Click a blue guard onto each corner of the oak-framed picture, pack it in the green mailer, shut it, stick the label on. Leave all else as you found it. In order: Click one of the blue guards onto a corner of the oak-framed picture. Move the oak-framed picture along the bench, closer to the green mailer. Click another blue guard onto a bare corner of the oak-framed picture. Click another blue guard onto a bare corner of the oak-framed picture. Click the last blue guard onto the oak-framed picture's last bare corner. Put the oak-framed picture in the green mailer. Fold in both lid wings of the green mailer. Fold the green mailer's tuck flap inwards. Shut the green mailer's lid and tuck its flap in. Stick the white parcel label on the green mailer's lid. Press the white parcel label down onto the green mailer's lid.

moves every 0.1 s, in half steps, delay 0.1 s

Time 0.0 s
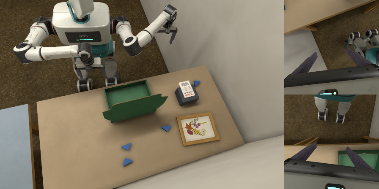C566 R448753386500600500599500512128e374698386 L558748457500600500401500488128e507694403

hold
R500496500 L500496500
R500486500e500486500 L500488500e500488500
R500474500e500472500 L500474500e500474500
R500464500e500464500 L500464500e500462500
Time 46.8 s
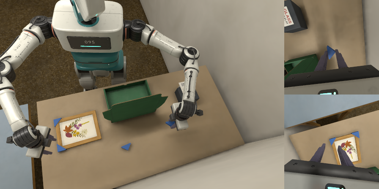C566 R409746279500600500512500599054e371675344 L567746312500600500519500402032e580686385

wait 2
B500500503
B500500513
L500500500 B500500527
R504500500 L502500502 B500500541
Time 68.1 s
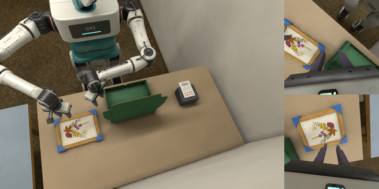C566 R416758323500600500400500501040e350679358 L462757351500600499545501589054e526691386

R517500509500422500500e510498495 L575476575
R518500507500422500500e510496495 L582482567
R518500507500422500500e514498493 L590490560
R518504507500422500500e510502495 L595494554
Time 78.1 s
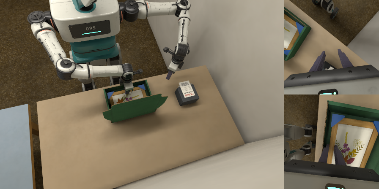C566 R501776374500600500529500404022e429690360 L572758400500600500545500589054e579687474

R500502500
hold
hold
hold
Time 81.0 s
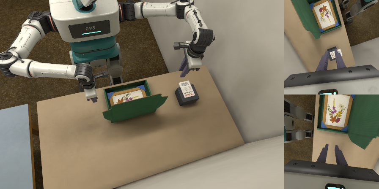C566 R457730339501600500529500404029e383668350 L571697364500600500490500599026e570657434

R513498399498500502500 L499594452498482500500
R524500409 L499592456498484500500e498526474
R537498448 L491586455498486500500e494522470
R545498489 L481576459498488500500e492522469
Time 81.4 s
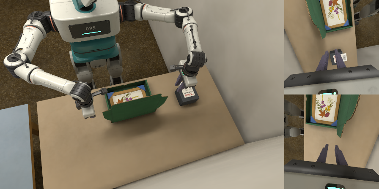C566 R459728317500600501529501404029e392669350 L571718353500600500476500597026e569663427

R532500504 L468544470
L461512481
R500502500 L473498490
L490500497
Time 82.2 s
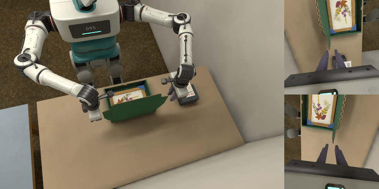C566 R465728315500600500529500404029e399669351 L564729346501600499471501596026e567666421

R514500505500502500500 L483500491500504500500
R525500510500504500500 L467500484500506500500
R531502512500504500500 L459500483
R531500510 L461500487500502500500
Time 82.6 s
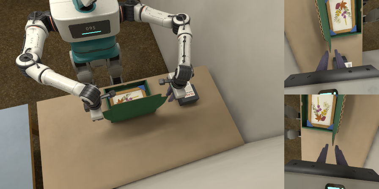C566 R468728317500600500528500404029e401669351 L560729344501600499473501596026e566666419

R532500508 L476500492
R528500508 L492500497
R516500505
hold
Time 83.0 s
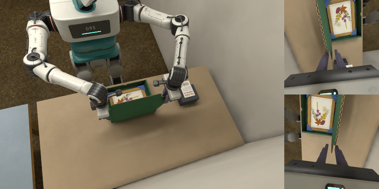C566 R474728319500600500527500404029e408670353 L555728342501600499474501596026e564666417

R500500500
hold
R500500500500500500471 L500500500500500500474
hold
L500500500
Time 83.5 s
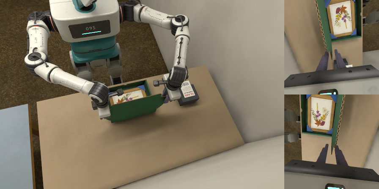C566 R475728319500600500527500404029e408670353 L555728342501600499474501596026e564666417

hold
hold
hold
R500500500500502500500 L500500500500498500500
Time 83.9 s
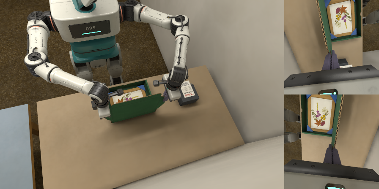C566 R475728319500600499527500404002e408670353 L555728342501600499474501596002e564666417

R500500504500516500500 L498500504500486500500
R499500508500532500500 L497500508500472500500e502492506
R501500514500548500500 L493500510500456500500e503490510
R501500516500562500500 L491500511500444500500e505494512
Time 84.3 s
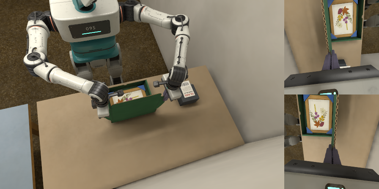C566 R475728320500600499515499401002e407669353 L555728343501600499463501593002e565665418

R505500518500566498500 L489500513500440500500e503494508
R507500518500568498500e498488504 L487500511500438502500e505492510
R509500517500568500500 L487500509500438502500
R511500517500568500500 L485500509500438502500
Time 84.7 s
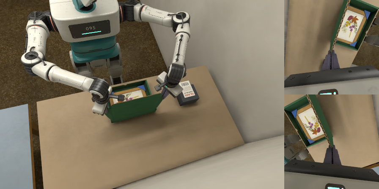C566 R475728323500600499468499405002e406668353 L553728346501600499427501569002e566664420

R513500515500566500500 L484500507500438500500
R513500515500566500500 L484500505500438500500
R515500513500568500500 L484500503500438502500e496488500
R517500511500568500500 L484500501500438502500
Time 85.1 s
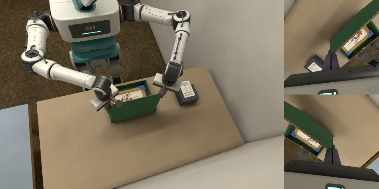C566 R477729327500600499426500433002e407666353 L549729348500600499404501529002e566663422

R518500507500566500500 L482500499500438500500
R518500505500566500500 L482500497500438500500
R520500503500566500500 L484500495500438500500
R520500501500566500500 L484500493500438500500e490488493
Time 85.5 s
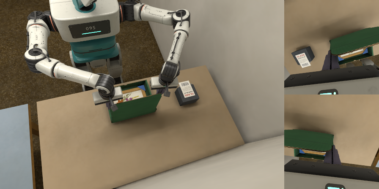C566 R481728328500600500403500477002e410665355 L546729348500600499402500482002e565661421

R518500501500566500500 L484500493500438500500e488484493
R518500499500564500500 L487500491500438500500e489488491
R514500499500552500500 L489500489500440500500e489492491
R510500499500534500500 L489500489500442500500
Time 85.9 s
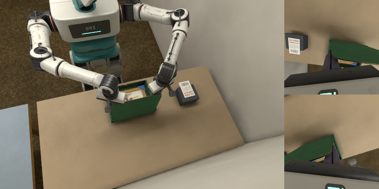C566 R485728328500600500404500527002e415664356 L542728347500600500420500440002e563659419

R502500500500502500500 L493500492500452500500
R494500502500472500500 L494500494500470500500
R486500503498448500500 L500500500500500500500
R482500503498432500500 L506500506500530500500
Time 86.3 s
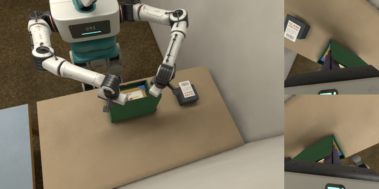C566 R485728328500600500405500530002e415665357 L541728345500600500445500416002e561658417

R480500499500428500500 L509500511500552500500
R482500497500432500500 L513500511500566500500e511504513
R484500497500446500500 L515500511500570500500e511504513
R488500497500462500500 L515500509500568500500e511508513
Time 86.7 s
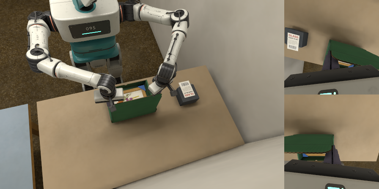C566 R481728328500600500402500479002e410665355 L542729347500600500420500440002e563659419

R494500500500480500500 L514500507500556500500e509508509
L510500505500540500500e506506504
L504500502500520500500
R500500500500500500500
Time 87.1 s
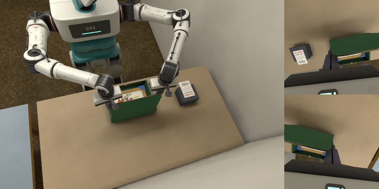C566 R480729328500600499408500461002e409665354 L546729348500600499402500479002e565661421

hold
hold
R500500500500500500520 L500500500500500500520
hold
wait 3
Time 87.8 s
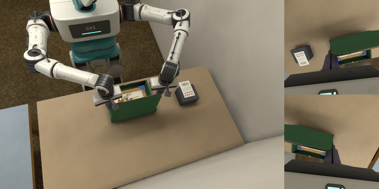C566 R479729328500600499408500461006e409665354 L546729348500600499402500481002e565661421

hold
R491500509 L501500514
R478500529 L504500536
R459490541504508500500 L505482548502494504500
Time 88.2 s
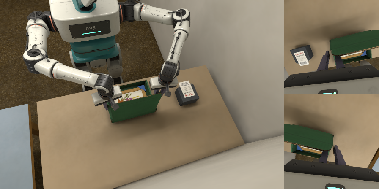C566 R479729329500600499408500461022e408665354 L546729349500600499402500481022e566661422

R439476544510520503500 L503452544503486512500
R427462539518532505500 L498426530505476520500
R424450535526542506500e442478502 L493408512506468528500e499480516
R426444529530546506500 L492404497504464532500e492476503
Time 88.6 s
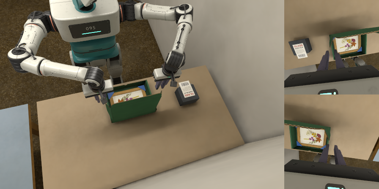C566 R467724338499600506403501474022e395662352 L546719358492600500405492471022e569660430

R428444527532548504500 L495404484502462532500
R436446526532548500500 L502420462500464532500
R442448522530548498500 L514446433498464532500
R449446517528546496500 L519472423496470526500
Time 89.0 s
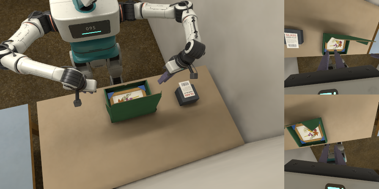C566 R452712344504596528400501510022e380659353 L546699354468595496421471446022e567656429

R457442511527544492500 L518492433497478518500
R480444499525544490500 L513500457497486510500
R513450483523544489500 L505502482
R544460471523542489500 L502502494498498500500
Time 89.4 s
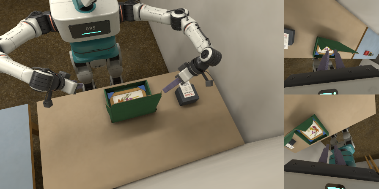C566 R443700346522588542410501544022e366660356 L549695341455588488437459434022e562658419

R560476466521540485500
R566488464519540483500 L502500500
R568492464517540483500
R570494464513538483500
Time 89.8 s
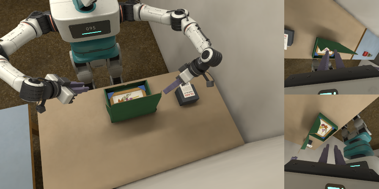C566 R455694339544577545428500570022e368662354 L549695340455588486438458434022e562658419

R571496462511538481500
R573496461511538481500
R573496457509538481500
R575502459507534480500
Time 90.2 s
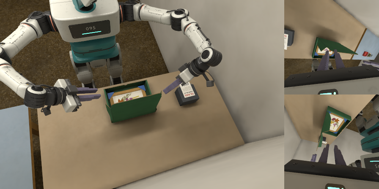C566 R470692331566566536452500588022e369665353 L549695340455588486438458434022e562658419

R579512461505526484500
R568524472503518490500e529508492
R543536489e516510495
R518532501
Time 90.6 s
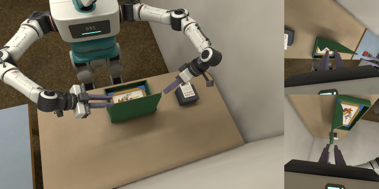C566 R487695323579556524470500595022e374669351 L549695340455588486438458434022e562658419

R506518502
R504504502
hold
hold
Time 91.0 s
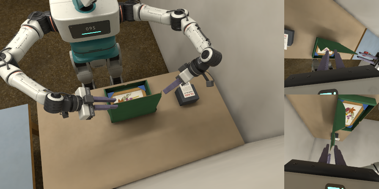C566 R489699323580556523471501596022e375670351 L549695340455588486438458434022e562658419

R500500500
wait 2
R512510507494500498500 L500500500500500500540
R525520512488500495500 L500500500500500500540
R531526510 L500500500500500500540
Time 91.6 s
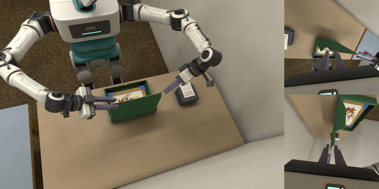C566 R491700324580556522471503596022e375671351 L549695340455588486438458434022e562658419

R534526508496500500500 L500500500500500500540
R534524508 L500500500500500500540
R530520508 L500500500500500500540
R518512505 L500500500500500500540
